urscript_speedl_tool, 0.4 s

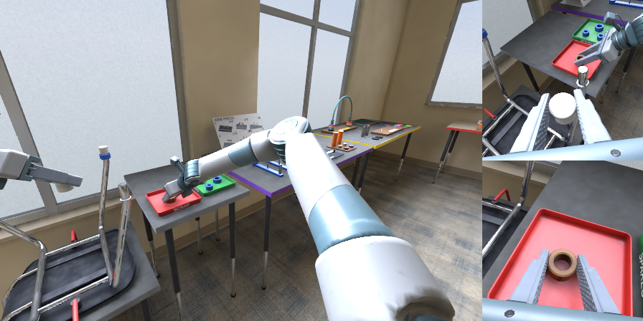R -297 450 747, -57 66 49, 65 0 76, 43. L -434 230 460, 16 62 77, 98 0 -20, 36. Base. Camera 477, 0 36 93, 100 0 0

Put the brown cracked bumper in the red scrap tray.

speedl(in_tool([-0.004, 0.001, 0.009, 0.00, 0.00, 0.00]), a=5) # right
rq_move(122) # right
speedl(in_tool([0.000, 0.000, 0.000, 0.00, 0.00, 0.00]), a=5) # left
rq_move(255) # left
set_base([0.000, 0.000, 0.000])
